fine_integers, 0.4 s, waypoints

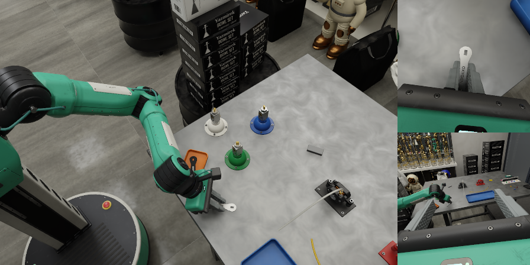R 455 -64 1222, 37 93 -7, 93 -36 10, 110. L 506 470 867, 45 34 -83, 60 -80 0, 15. Camera 757 260 1722, -46 33 -82, 69 72 -10
45459,-6375,122185,-15129,-11380,-15043,11000,50617,47046,86724,-26942,-8916,-8257,1489

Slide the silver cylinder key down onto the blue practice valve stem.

45458,-6371,122188,-15118,-11379,-15056,11000,48012,53068,99328,-28744,-4896,-8799,46
